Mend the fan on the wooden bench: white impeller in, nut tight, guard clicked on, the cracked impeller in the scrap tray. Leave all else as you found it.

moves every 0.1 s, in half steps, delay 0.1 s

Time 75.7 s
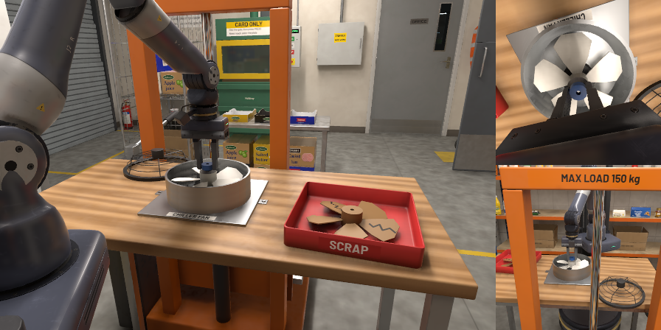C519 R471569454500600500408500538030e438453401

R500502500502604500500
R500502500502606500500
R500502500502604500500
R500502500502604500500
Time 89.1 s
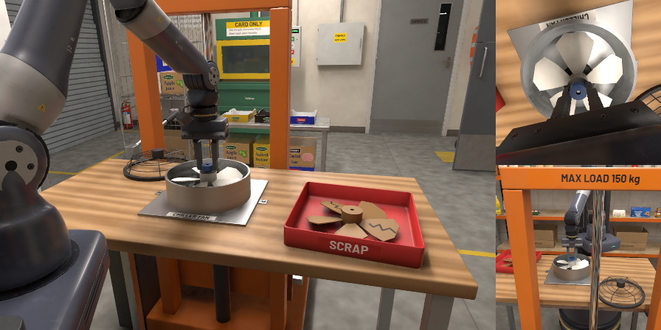C519 R471569454500600499406500534030e438453401

R500498500502604500500
R500498500502608500500
R500498500502604500500
R500498500502606500500
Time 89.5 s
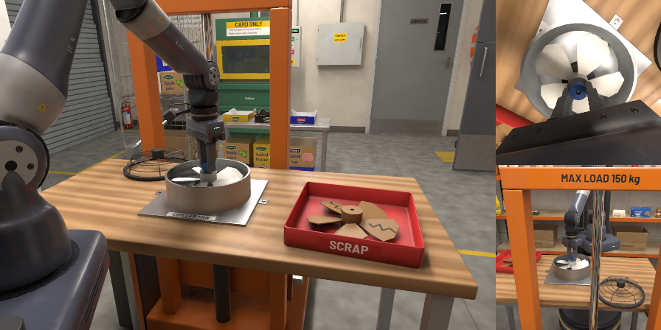C519 R471569454499600499457500590030e438453401

R500498500501606498500
R500498500501606498500
R500498500501608498500
R500498500501608498500
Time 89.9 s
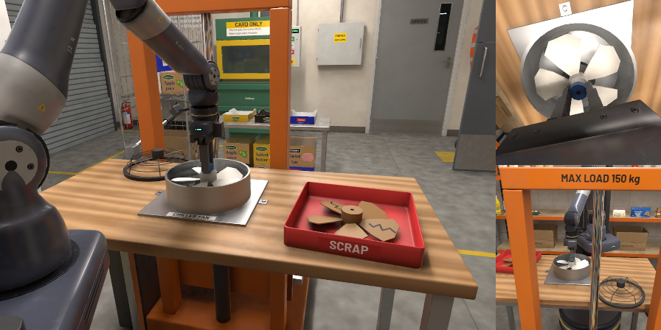C519 R471569454499600499543501590030e438453401

R500498500501604498500
R500498500501604498500
R500498500501604498500
R500498500501604498500
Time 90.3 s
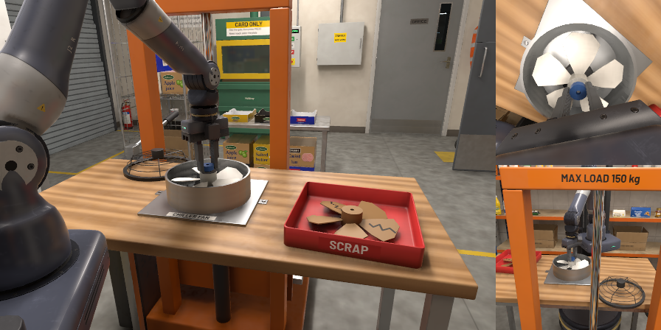C519 R471569454499600500590501543030e438453401

R500498500501606498500
R500498500501600498500
R500498500501562498500
hold
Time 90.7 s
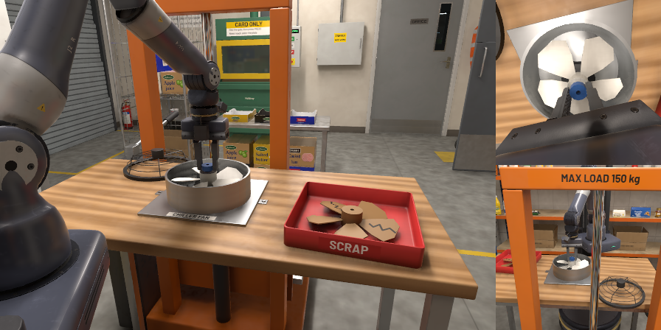C519 R471569454499600500596501472030e438453401

R500498500501504498500
hold
hold
R500498500501500498511
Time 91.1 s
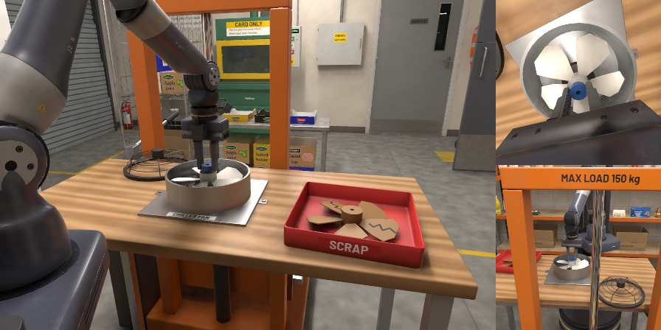C519 R471569454499600500595501468030e438453401

hold
hold
hold
R500500498500492500500
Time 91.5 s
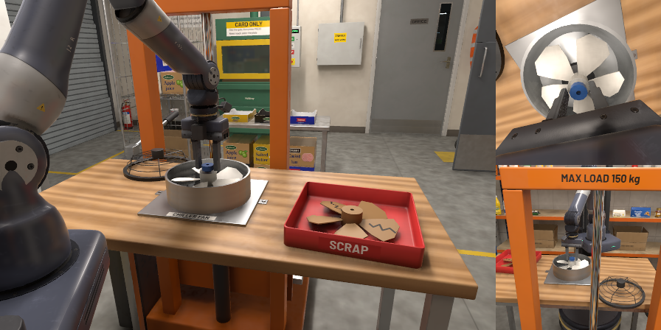C519 R471569454500600500595500468041e438453401

R500500498500454500500
R500500498500414500500
R500500498498396499500
R500498498498394499500
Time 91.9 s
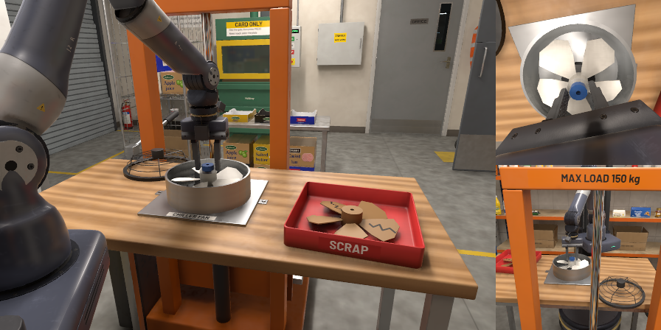C519 R471569454500600500599500510041e438453401

R498498499500392500500
R500498498500392500500
R500500498500392500500
R500500500500390500500
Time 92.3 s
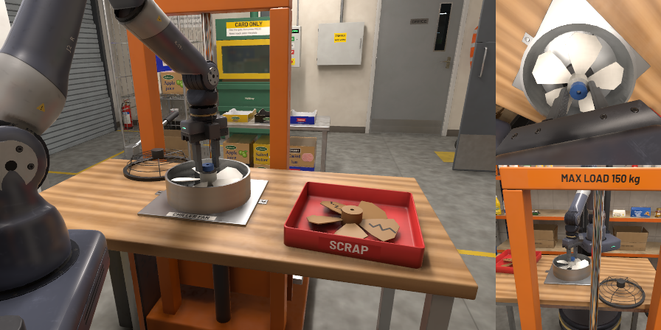C519 R471569454500600500561500579041e438453401

R500500500500392498500
R500500500500392498500
R500498498498392500500
R500498498498392500500
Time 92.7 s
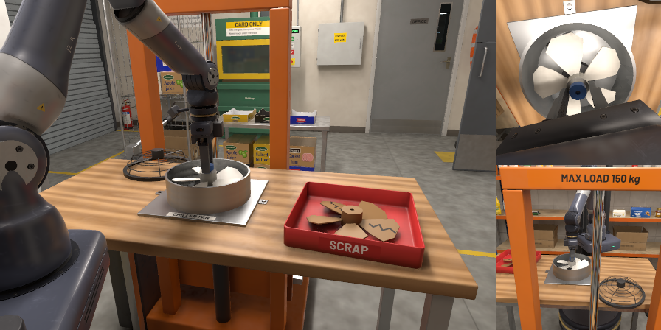C519 R471569454500600500475500597041e438453401

R500500498500394500500
R500500498500394498500
R500498500500390498500
R498498500500392500500
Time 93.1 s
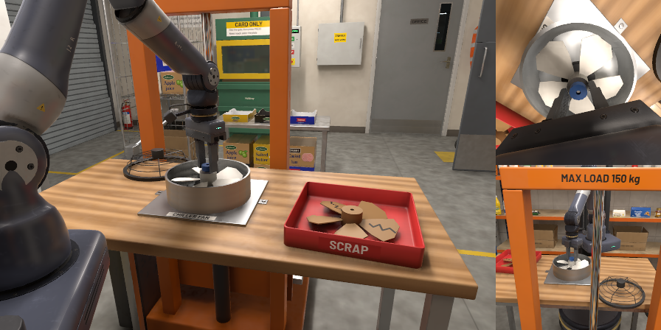C519 R471569454500600500413500549041e438453401

R500500498498394500500
R500500498498392499500
R500500500500392498500
R500498500500392500500
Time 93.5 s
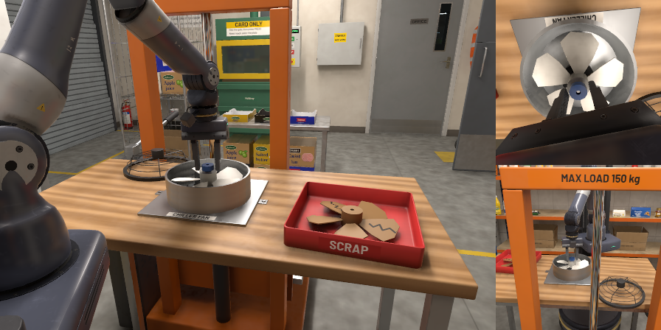C519 R471569454500600500402500482041e438453401

R500498498500392500500
R500500498500392500500
R500500498500392498500
R500498500500392498500
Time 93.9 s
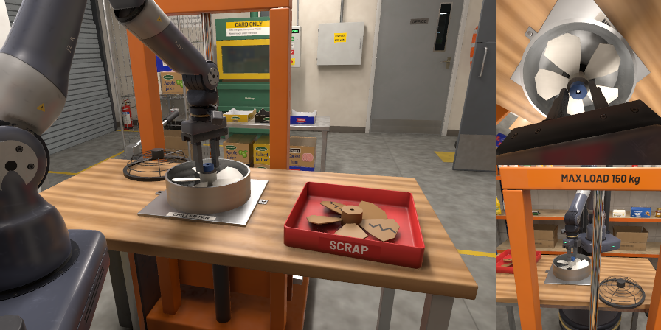C519 R471569454500600500454500411041e438453401

R500498500498392500500
R500500498498402500500
R500500498500438500500
R500498498502478500500
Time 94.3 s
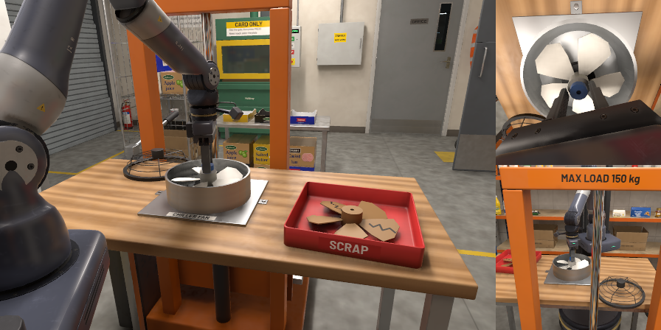C519 R471570454500600500516500401041e438453401

hold
hold
R500500500500500500460
hold
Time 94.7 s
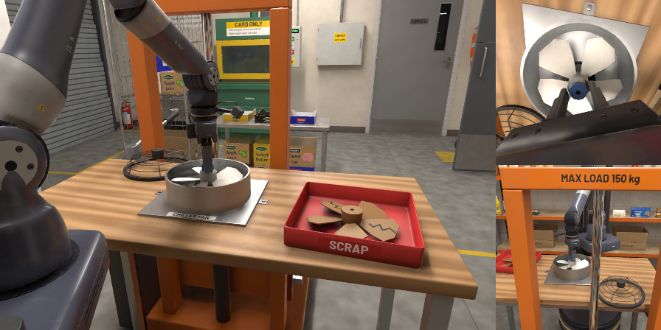C519 R471569454500600500520501402041e438453401

hold
hold
R498498500500508500500
R498498500500544500500
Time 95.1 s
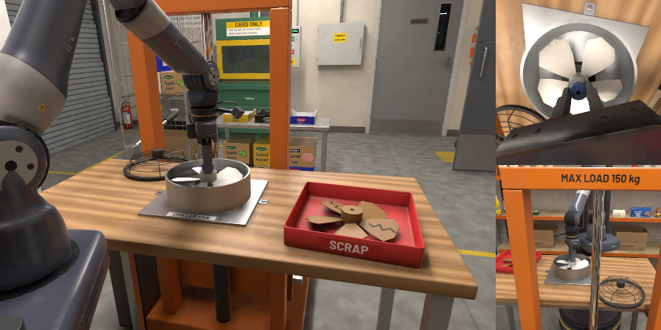C519 R471569454500600500520500402030e438453401

R500498500500582500500
R500498500500600500500
R500498500500602500500
R498498500502604500500
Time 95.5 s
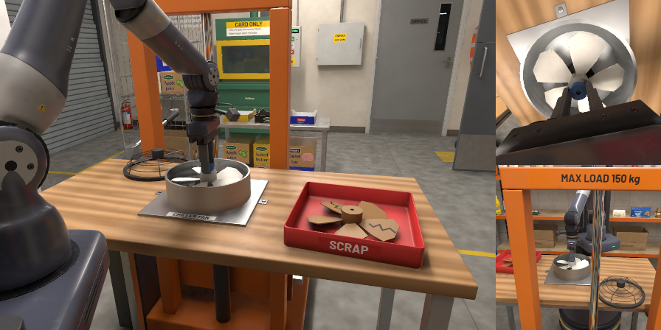C519 R471569454500600500452500412030e438453401

R498498500502602500500
R498498500502604501500
R500498500502602500500
R500498500502602500500
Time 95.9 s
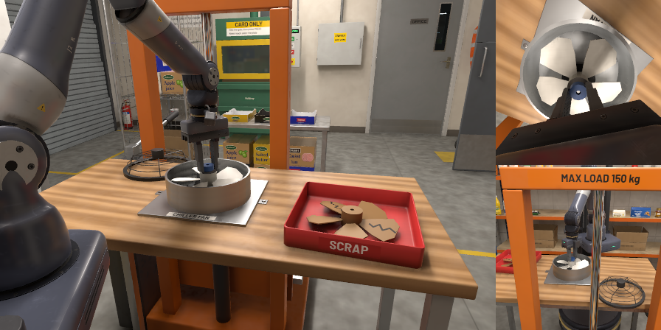C519 R471570454500600499408500461030e438453401

R500498500502604500500
R500498500502602500500
R500498500504604499500
R500498500504602499500
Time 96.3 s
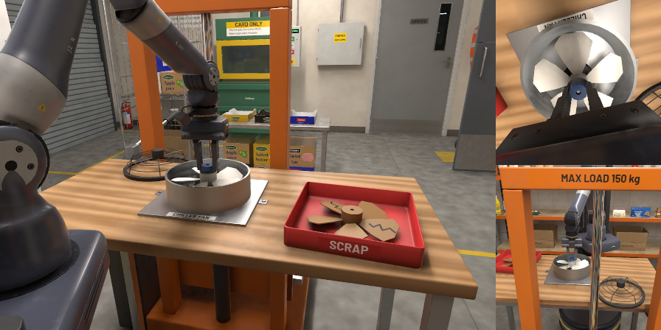C519 R471570454500600499407500536030e438453401

R500498500502604500500
R500498500502604500500
R500498500502604500500
R500498500502602500500
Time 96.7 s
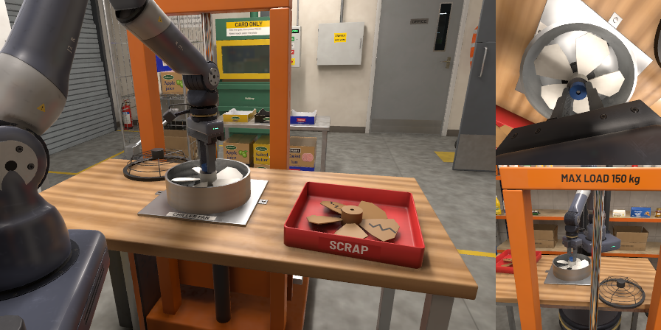C519 R471570454500600499468501595030e438453401

R500498500502604500500
R500498500502606500500
R500498500502604500500
R500498500501604498500
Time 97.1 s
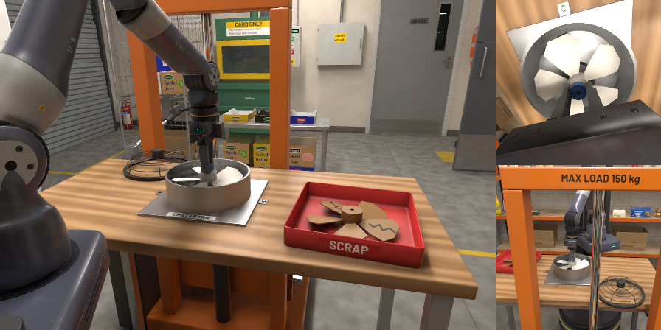C519 R471570454499600499534501594030e438454401

R500498500501598498500
R500498500502564500500
R500498500502528500500
hold
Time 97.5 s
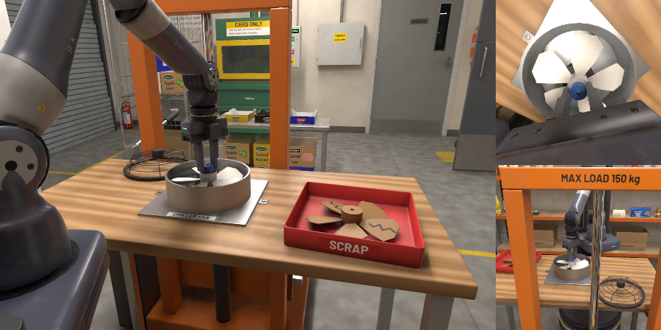C519 R471570454500600500577500564031e438453401

hold
R500498500502506500531
hold
R500500498
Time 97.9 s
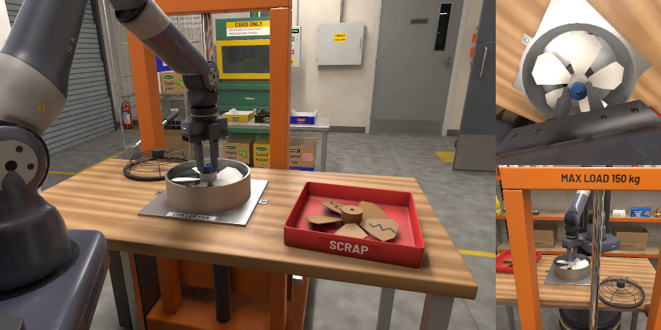C519 R471569454500600500578500562039e438453401

hold
R500500498500500500500
hold
R500494498
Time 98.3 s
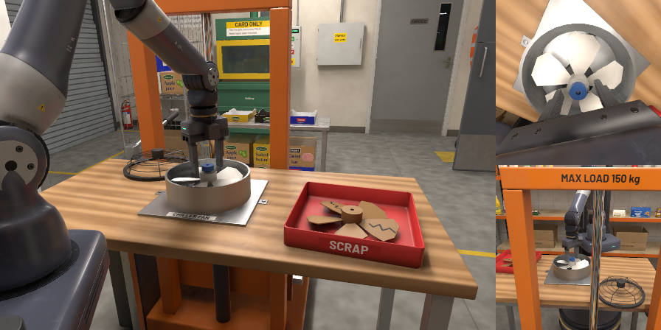C519 R471570454500600500579500562062e438453401

R498472500
R491448506
R472444530
R454454555
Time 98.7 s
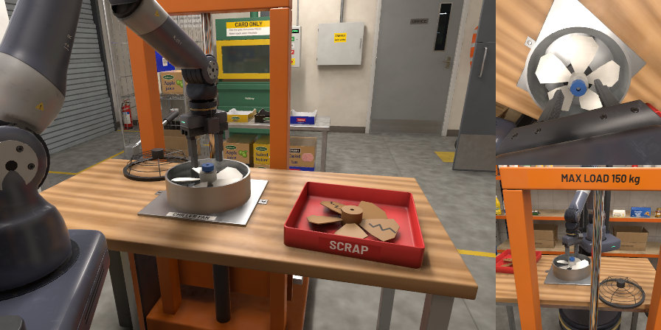C519 R469561457500600501579499562062e434451399

R440472573
R432486581
R427498586
R427504586
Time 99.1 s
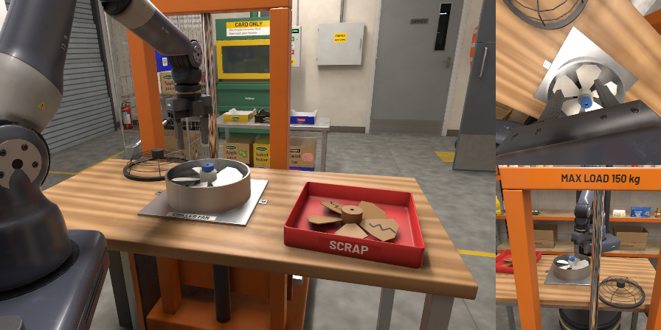C519 R455557474500600500579500562062e429454407

R428508584
R428510584
R429514586
R428516584
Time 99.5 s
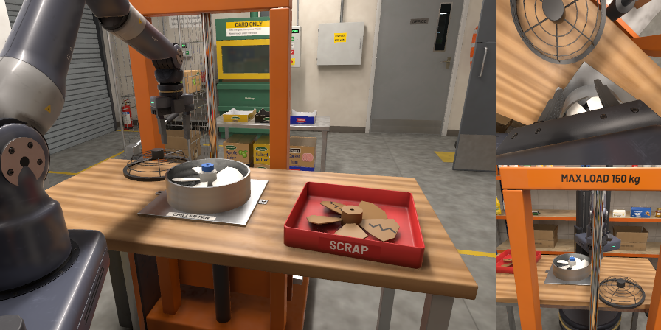C519 R441559491500600500579500562062e423462419

R432516581
R433518579
R443516568
R457512552
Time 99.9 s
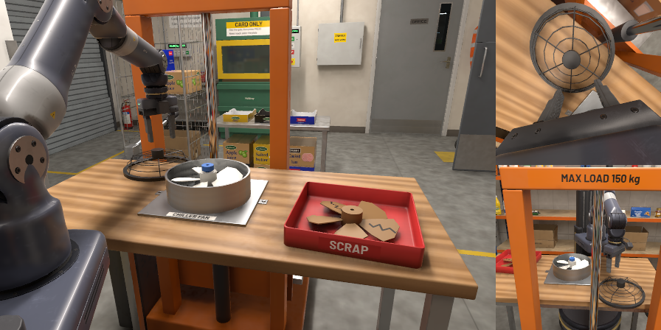C519 R426564509501600500579500562062e417475431

R478504526
hold
R501498498
hold
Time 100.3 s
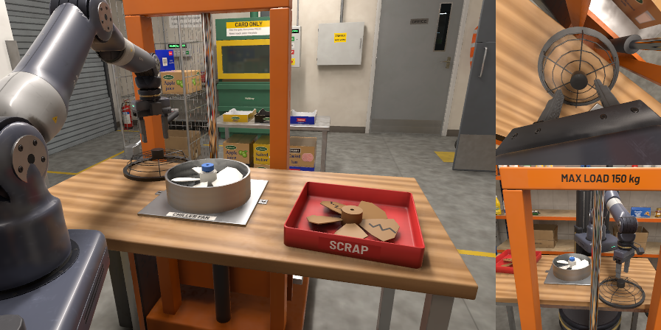C519 R422565514500600500579500562062e416478433

hold
hold
R502498500
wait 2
R501498498
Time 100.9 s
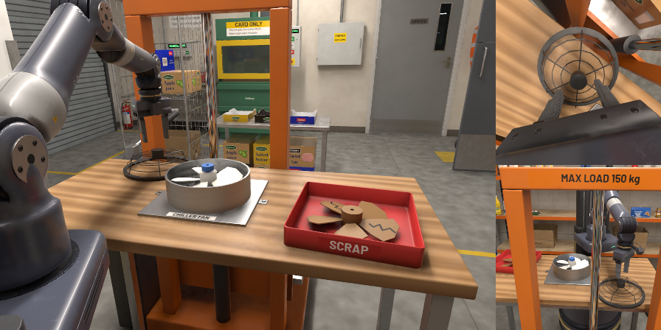C519 R422565514500600500579500562062e416478434

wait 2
R500528498
R500556500
R500560500
R501546498
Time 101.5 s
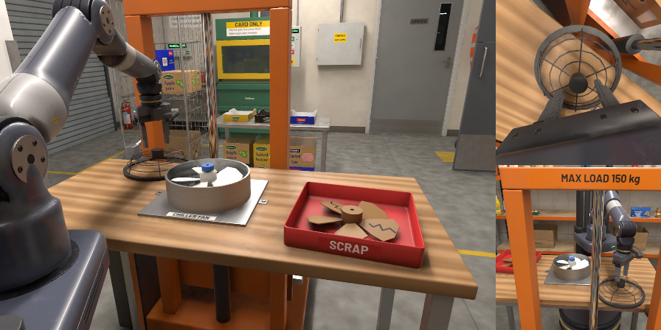C519 R422574514500600500579500562062e416482436

R501526498
hold
R500498498
hold
